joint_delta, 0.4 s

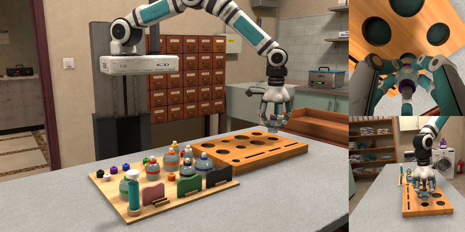R joints -41 62 70 0 48 -47, 560 428 98, 0 -1 -100, 4 100 -1, 33, tips 0 -24 146, 23 -7 146, 15 20 146, -15 20 146, -23 -8 146. Torso joints 857. Base. Camera 1358 -375 382, -88 42 -23, 43 90 -1

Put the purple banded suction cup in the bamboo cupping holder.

R498514489503493501485t500515492i480507489m488483489r512483490l520506489 B500500500
